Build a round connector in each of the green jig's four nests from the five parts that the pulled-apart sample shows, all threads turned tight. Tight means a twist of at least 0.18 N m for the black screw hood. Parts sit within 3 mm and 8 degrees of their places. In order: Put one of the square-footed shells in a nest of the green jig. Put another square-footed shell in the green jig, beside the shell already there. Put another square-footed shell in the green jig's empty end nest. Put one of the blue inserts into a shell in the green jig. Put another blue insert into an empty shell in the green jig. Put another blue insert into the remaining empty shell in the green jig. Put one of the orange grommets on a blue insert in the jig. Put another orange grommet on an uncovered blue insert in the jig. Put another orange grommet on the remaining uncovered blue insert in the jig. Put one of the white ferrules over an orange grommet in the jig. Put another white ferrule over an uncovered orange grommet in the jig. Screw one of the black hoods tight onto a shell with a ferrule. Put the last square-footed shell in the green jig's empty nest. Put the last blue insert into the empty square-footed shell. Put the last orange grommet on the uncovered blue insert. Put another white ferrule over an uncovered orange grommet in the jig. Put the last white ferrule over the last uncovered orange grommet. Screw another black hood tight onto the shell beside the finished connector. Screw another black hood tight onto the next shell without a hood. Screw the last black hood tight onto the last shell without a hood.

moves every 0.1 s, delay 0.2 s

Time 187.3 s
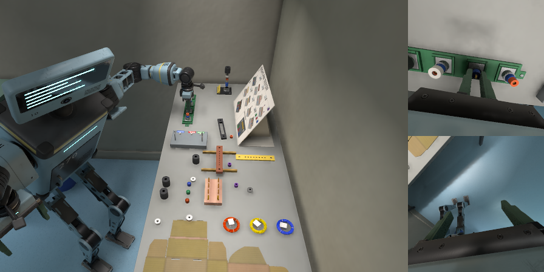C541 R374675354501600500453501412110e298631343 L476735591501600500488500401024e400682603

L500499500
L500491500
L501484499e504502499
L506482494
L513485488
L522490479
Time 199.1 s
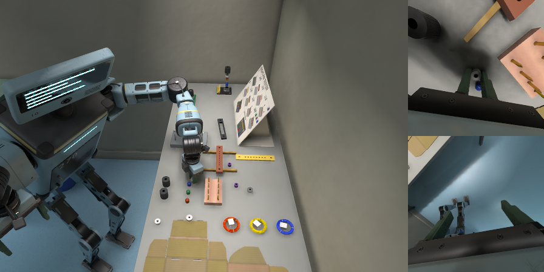C541 R374675354501600500453501412110e298631343 L486742458500600500551500414022e469667530

L500485500500500500495
L500476502
L500472505
L500473510e497485512
L499478515
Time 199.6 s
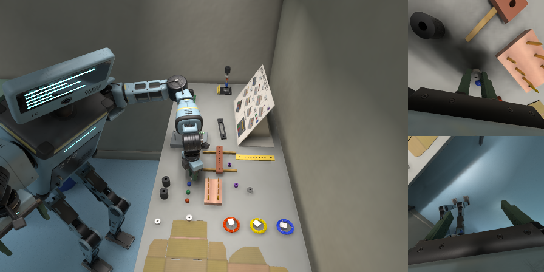C541 R374675354501600500453501412110e298631343 L486736459500600500551500414022e468664532

L498483522
L497487529
L497492537
L497495542
L497498547
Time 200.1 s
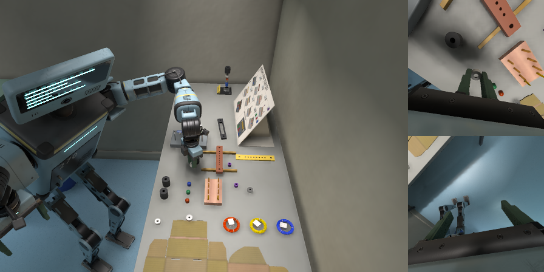C541 R374675354501600500453501412110e298631343 L485724470500600500551500414022e465659546

L497500550e480503543
L496500551e476503544
L496500552
L496501552
L496500551
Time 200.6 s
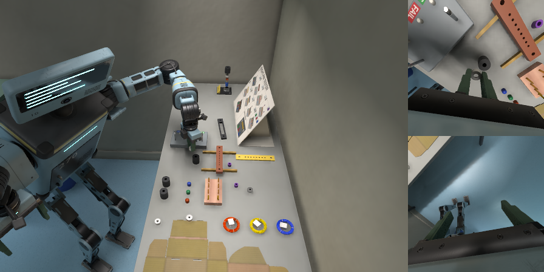C541 R374675354501600500453501412110e298631343 L484723494500600499551499414022e456661566

L496500551
L497500552
L497500552
L496500551
L496500551
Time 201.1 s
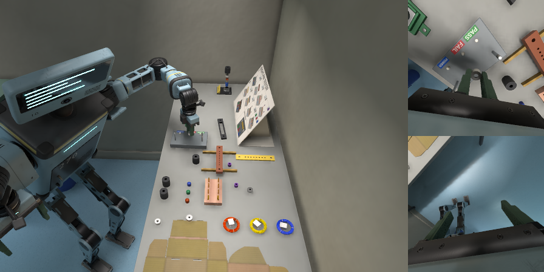C541 R374675354501600500453501412110e298631343 L482723525500600500551500414022e435669589

L497500552
L497500552e466514515
L497500552e468516513
L497500551
L497500552501500500500
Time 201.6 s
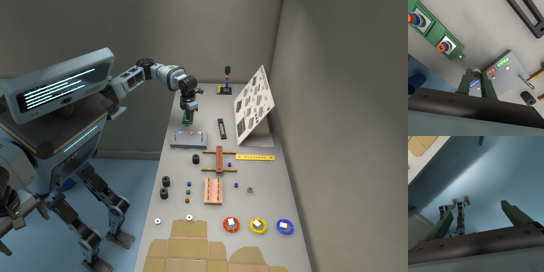C541 R374675354501600500453501412110e298631343 L480723551500600500551500414022e419674598

L497500551
L497500548
L497501543e485506503
L497502537e488506502
L498504527e492504501
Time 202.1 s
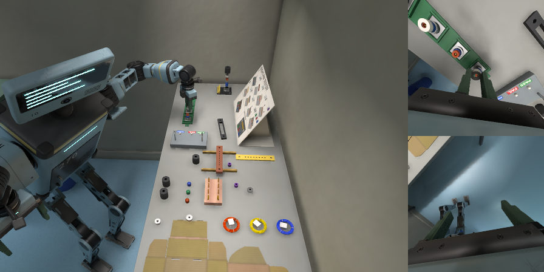C541 R374675354501600500453501412110e298631343 L478723581500600500551500414022e404680602

L499506517
L500506508
L500503503
hold
hold
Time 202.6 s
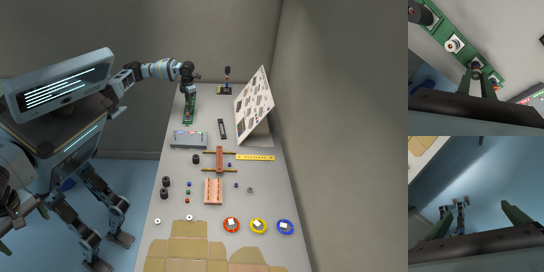C541 R374675354501600500453501412110e298630343 L477726591500600500551500414022e401681603

L499505499
L499509499500501500500
L500508499500508500500
L500504499500516500500
L500502500500519500500
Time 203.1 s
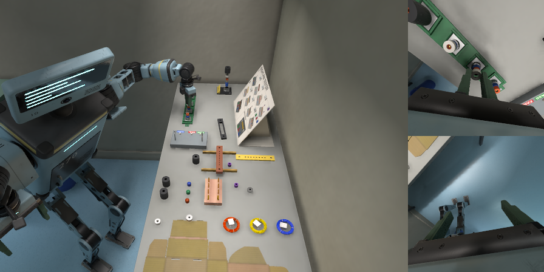C541 R374675354501600500453501412110e298630343 L476729591500600500546500411022e401681603

L500502500500519500500e499502500
L500502500500519500500
L500502500500519500500
L500502500500519500500
L500502500500518500500
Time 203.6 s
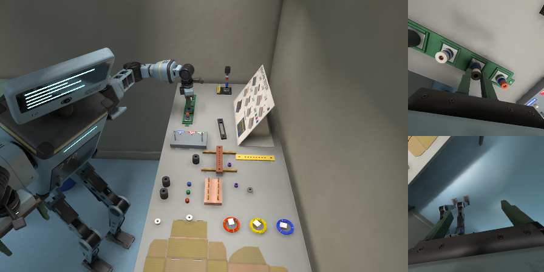C541 R374675354501600500453501412110e298631343 L476730591500600500516500401022e401681603

L500501500500511500500
hold
hold
L500506500
L500511500e499503500
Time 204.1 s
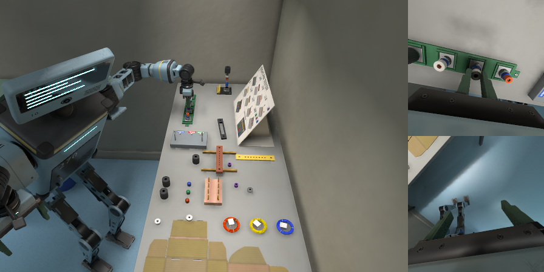C541 R374675354501600500453501412110e298631343 L476730591500600500495500400022e401680603

L500509500e499503500
Le499502500
hold
hold
L500504500
